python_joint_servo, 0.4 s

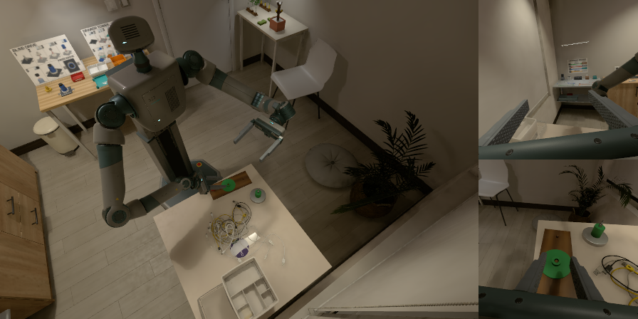R joints 39 41 -94 116 -2 -29 -132, 444 8 74, 38 72 -57, 89 -47 0, 50. L joints 51 30 -29 98 116 -67 136, 622 34 538, -3 -99 -10, -100 3 3, 128. Torso joints 824. Base. Camera 956 -408 1290, -37 42 -83, 77 64 -2
right.servo_j([0.685, 0.713, -1.649, 2.026, -0.030, -0.500, -2.304])
right.gripper.move(0.050)
left.servo_j([0.891, 0.517, -0.504, 1.702, 2.030, -1.163, 2.370])
left.gripper.move(0.128)
torso.move(0.824)
base.move(0.000, 0.000, 0.000)

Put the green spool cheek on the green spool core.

right.servo_j([0.667, 0.661, -1.644, 1.948, -0.046, -0.476, -2.299])
left.servo_j([0.891, 0.517, -0.503, 1.701, 2.030, -1.163, 2.369])
